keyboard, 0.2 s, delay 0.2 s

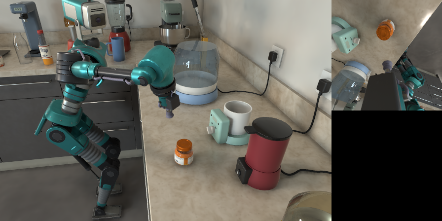R 9 367 582, 16 97 21, -74 25 -62, 40. Camera 530, 0 51 86, 100 1 0

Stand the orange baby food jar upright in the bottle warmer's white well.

> d10 f24 s2 i1 e3
